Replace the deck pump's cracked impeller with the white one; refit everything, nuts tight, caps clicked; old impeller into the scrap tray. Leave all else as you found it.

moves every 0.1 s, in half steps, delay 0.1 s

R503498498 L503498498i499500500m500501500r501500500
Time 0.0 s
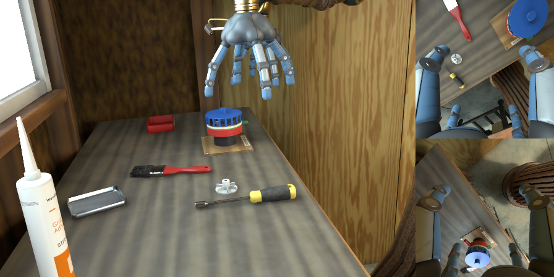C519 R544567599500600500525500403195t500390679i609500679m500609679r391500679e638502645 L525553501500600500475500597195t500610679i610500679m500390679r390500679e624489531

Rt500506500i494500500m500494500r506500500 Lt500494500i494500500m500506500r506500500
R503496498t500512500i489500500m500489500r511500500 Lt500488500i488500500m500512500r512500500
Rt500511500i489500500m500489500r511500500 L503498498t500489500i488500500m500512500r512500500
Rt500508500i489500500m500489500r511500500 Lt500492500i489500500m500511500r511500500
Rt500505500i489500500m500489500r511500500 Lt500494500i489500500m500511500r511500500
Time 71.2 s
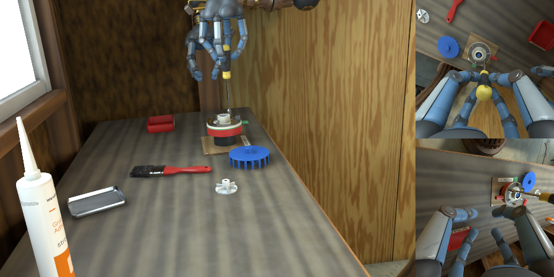C519 R494561603503591458435470431053t500464678i537500679m500536679r464500679e596503651 L511541561500600500405500532033t500526679i526500679m500473679r474500679e557469466

L503498498500492500500t500494497i490500495m500510495r509500495
L504498499501444502500t500488494i482500491m500518491r518500491e503500510
L505498496501416502500t500485492i478499487m500522488r523500488
L505496496500408500500
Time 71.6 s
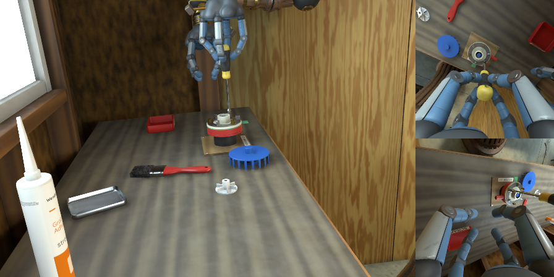C519 R494561603503591458435470431053t500464678i537500679m500536679r464500679e596502651 L511541561499600500400499506026t500523678i524501678m500477678r476499678e557469466

L503496498500408500500r521501488e505504516
L503496498500408500500
L503496498500408500500r521502488e503500515
L503498498500408500500i479498488
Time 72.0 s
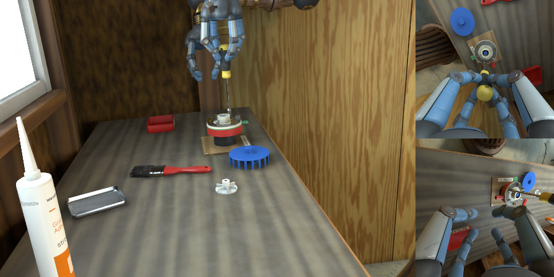C519 R494562603503591458435470431053t500464678i537500679m500536679r464500679e596502651 L511541561500600500420500440026t500523677i523501678m500477678r477499678e557470466

L503498498500408500500
L503498498500406500500e505506514
L504498499500406500500
L506498498500408500500e503502515
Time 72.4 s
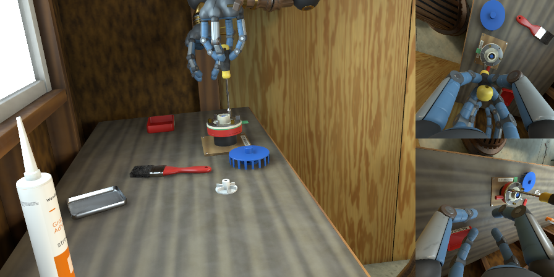C519 R494561603503591458435470431053t500464678i537500679m500536679r464500679e596502651 L511541561500600500471500404026t500523677i523501678m500477678r477499678e558471467

L505498496500408500500
L502496496500408500500
L503498498500408500500e505506511
L503498498500408500500i479497488m499520489r521503488
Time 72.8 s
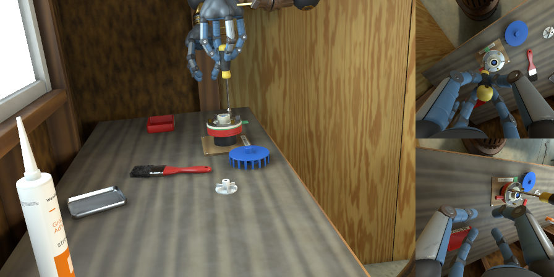C519 R494561603503591458435470431053t500464678i537500679m500536679r464500679e596502651 L511541561500600499540499408026t500523677i523501678m500477678r477499678e558472467

L503496498500408500500e504502512
L503498498500408500500
L503498498501408502500
L503498498501408502500e503506508
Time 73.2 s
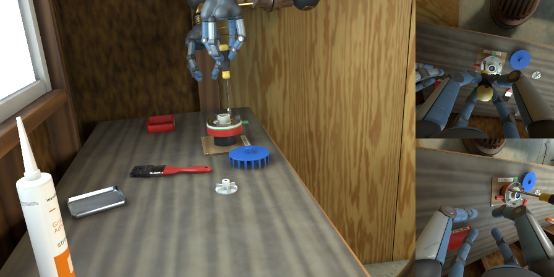C519 R494561603503591458435470431053t500464678i537500679m500536679r464500679e596502651 L511541561500600500593500464026t500523677i523501678m500477678r477499678e558474467

L503498498500408500500
L503496498500408500500
L506498498501408502500e503508508
L505498496501408502500
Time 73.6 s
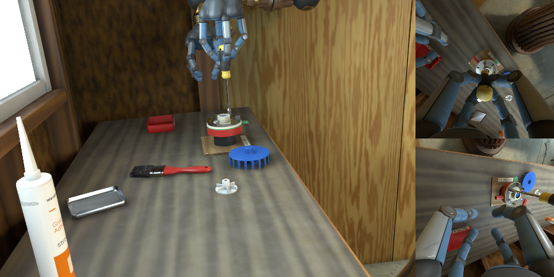C519 R494561603503591458435470431053t500464678i537500679m500536679r464500679e596502651 L511541561500600500594500533026t500523677i523501678m500477678r477499678e558475467

L502496496501408502500e501500512
L503496498500406500500
L503496498500406500500
L504498499501408502500t500489494i482497490m500517490r518503490
